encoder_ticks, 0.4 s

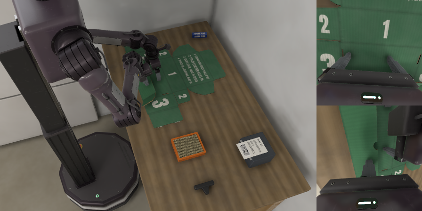R joints 18 14 -69 86 -12 -75 -2, 379 28 42, 32 -5 -95, 94 -14 33, 0. L joints 6 4 -21 76 -17 -72 28, 468 104 16, 12 -2 -99, -16 -99 0, 110. Torso joints 941. Base. Camera 8 -861 1235, 25 51 -82, 90 -44 0
2248,2205,1267,3027,1917,1194,2026,0,2121,2098,1812,2907,1857,1225,2364,110,941,0,0,2048

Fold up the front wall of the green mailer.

2244,2198,1274,3000,1910,1214,2021,0,2122,2098,1807,2891,1860,1229,2365,110,939,0,0,2048
